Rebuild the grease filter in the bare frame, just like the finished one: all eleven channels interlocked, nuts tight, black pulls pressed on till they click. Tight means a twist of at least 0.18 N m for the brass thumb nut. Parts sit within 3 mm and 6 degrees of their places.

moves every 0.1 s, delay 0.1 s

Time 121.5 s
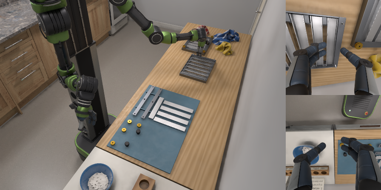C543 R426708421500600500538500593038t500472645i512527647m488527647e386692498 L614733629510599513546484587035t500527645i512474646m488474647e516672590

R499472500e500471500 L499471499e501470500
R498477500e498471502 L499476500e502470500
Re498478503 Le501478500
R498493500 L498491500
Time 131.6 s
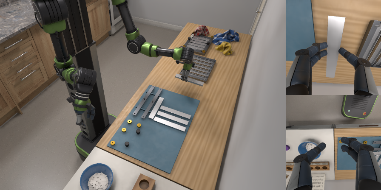C543 R426697421500600500538500593038t500472645i512527647m488527647e385679499 L571728545499600499545501589026t500522645i512478646m488478646e485675566

L533509571501501499500
L533511569
L531516564
L527519556
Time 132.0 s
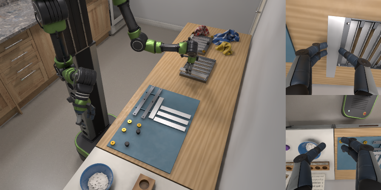C543 R426697421500600500538500593038t500472645i512527647m488527647e385679499 L583731569499600499546501589026t500522645i512478646m488478646e492674572

L520521544
L514520531
L507516517
L503512508
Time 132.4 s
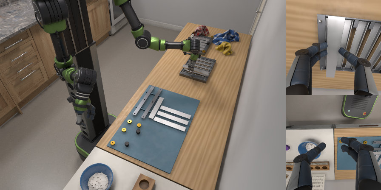C543 R427697421500600500538500593038t500472645i512527647m488527647e385679499 L590737582499600499546501589026t500522645i512478646m488478646e496672575

hold
hold
L499500500
hold
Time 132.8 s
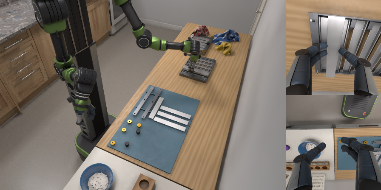C543 R426697421500600500538500593038t500472645i512527647m488527647e385679499 L590740584500600500546500589026t500522645i512478646m488478646e497672575

hold
hold
hold
L499499499
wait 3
L498500500498500497500
L498503499497500495500
